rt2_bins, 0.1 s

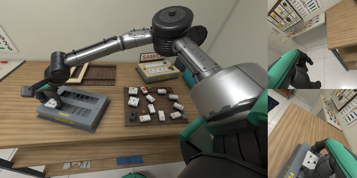R 545 43 59, 0 2 -100, 75 67 1, 42, tips 16 18 124, 24 75 125, 6 75 125, -10 43 56, -22 42 51. L 422 520 194, 0 0 -100, -100 0 0, 33, tips 15 -13 124, 15 -80 126, 6 -43 74, -10 -40 66, -21 -39 60. Base. Head -35 37. Camera 132 -50 434, 56 -46 -68, -57 -82 8

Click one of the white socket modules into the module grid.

0 128 128 128 128 128 128 184 128 126 128 128 129 128 128 129 128 128 128 128 128 128 128 128 128 128 128 128 128 165 128 128 128 128 128 128 128 128 128 128 128 128 128 128 128 128 128 128 128 128
